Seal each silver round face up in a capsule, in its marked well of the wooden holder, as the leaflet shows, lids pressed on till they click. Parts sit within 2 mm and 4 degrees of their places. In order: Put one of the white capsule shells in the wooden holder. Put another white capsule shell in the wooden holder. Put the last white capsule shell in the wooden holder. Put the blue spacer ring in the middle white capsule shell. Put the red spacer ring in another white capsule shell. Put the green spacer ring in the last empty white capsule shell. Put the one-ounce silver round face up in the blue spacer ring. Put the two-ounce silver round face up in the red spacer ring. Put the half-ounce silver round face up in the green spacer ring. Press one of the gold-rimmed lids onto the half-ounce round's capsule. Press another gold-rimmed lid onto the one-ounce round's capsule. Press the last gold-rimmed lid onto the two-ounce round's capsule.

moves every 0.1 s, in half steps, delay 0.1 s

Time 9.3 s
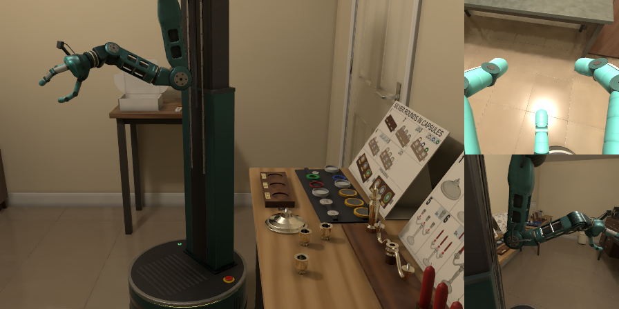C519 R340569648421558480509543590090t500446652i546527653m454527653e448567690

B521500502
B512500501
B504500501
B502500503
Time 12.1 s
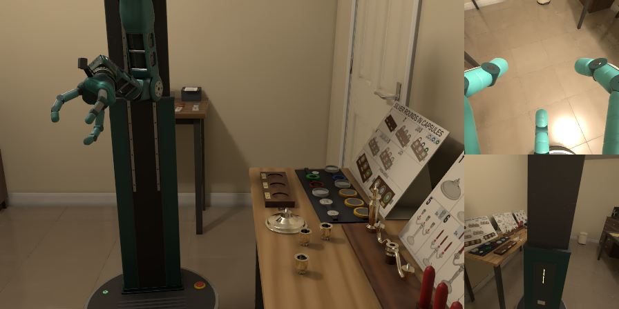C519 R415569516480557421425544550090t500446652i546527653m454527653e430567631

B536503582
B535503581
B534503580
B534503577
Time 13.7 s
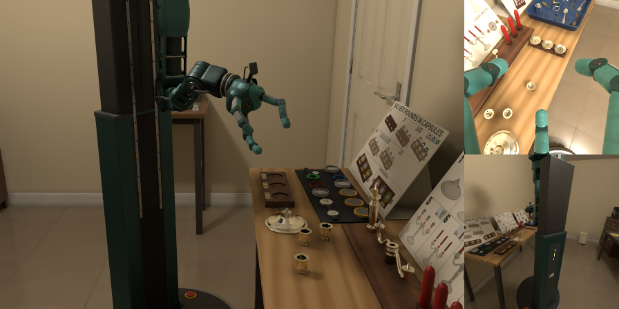C519 R520569504538557428411543487090t500446652i546527653m454527653e454567599

B506501515
B504501510
R498500500
hold
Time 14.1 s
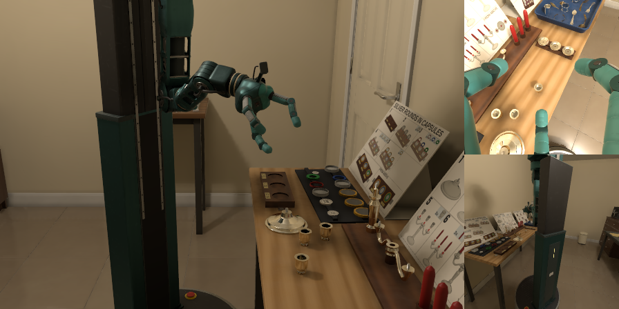C519 R524569505540557429411544485090t500446652i546527653m454527653e456567598

hold
hold
hold
hold
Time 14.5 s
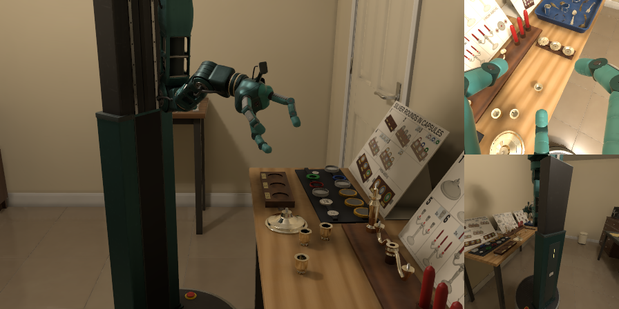C519 R523569505540557429411544485090t500446652i546527653m454527653e456567598

hold
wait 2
B500500500
R500508500e500508500
R500522500e500522500
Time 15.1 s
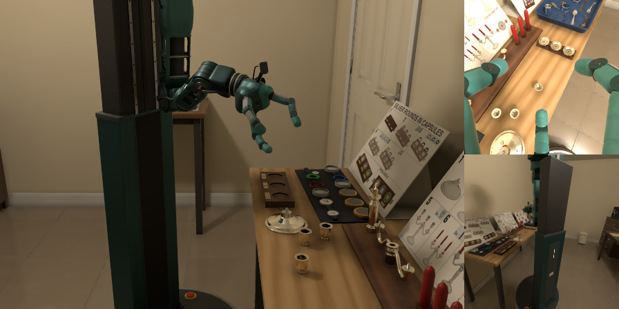C519 R524569506540557429411544485090t500446652i546527653m454527653e456567599

R500536500e500536500
R500546500e500542502
R500556500e498542504
R500550500e498542502
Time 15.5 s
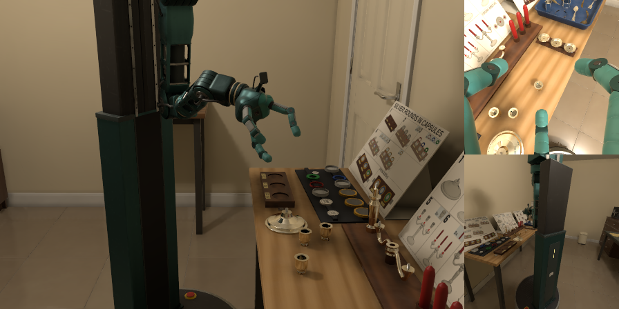C519 R524577505540557429411544485090t500446652i546527653m454527653e455575599

R500542500e500542500
R500538500e500542498
R500540500e500542500
R500540500e500542500
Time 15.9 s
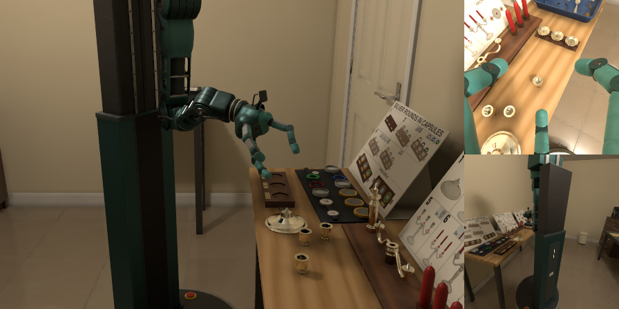C519 R524587505540557429411544485090t500446652i546527653m454527653e455584599

R500542500e500542500
R500542500e500542500
R500542500e500542500
R500540500e500542500
